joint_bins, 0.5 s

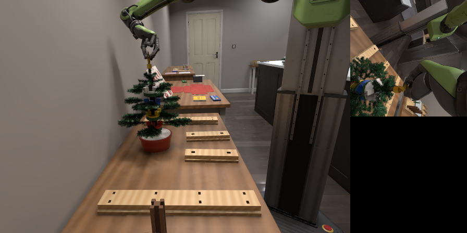R joints -58 107 41 100 -6, 357 -576 1151, 50 26 -83, -44 90 2, 4, tips 13 36 125, 24 55 126, 6 57 125, -10 43 56. Torso joints 850. Base. Camera 986 33 1170, -75 -58 -32, -59 80 -5

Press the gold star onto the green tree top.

128 128 128 128 128 84 129 114 128 129 143 128 128 142 129 128 127 132 128 128 128 128
